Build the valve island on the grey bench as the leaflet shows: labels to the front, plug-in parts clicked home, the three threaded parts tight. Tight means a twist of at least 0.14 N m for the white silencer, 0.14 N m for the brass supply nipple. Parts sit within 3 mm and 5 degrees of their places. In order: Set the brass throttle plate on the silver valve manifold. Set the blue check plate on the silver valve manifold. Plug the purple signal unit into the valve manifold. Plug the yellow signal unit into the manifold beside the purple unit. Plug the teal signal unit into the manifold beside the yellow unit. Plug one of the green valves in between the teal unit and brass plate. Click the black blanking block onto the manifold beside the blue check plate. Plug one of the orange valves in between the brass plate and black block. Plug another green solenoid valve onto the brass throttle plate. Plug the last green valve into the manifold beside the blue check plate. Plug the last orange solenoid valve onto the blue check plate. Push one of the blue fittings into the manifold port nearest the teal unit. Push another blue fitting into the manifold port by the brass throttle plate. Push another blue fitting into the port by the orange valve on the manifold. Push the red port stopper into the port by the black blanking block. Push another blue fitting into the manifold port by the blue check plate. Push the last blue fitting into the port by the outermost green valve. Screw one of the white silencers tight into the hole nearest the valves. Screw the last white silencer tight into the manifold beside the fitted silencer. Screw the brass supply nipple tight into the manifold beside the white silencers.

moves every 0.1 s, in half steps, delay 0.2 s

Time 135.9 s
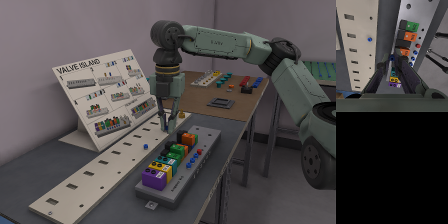C523 R503576410499600501596501471012e590538438

R571538504
R548554503
R524558503
R507550501
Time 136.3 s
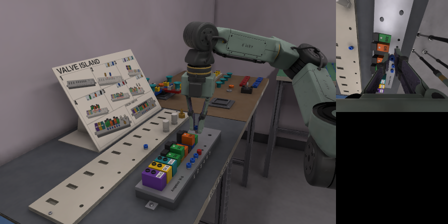C523 R520580411499600501596501471012e603543438

R502534499
R500520500
R500510500
hold
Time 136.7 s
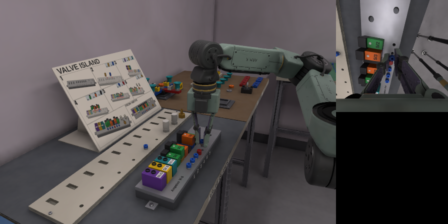C523 R523591411500600500596500471012e607548439

hold
R500504500
R500508500
R500510500
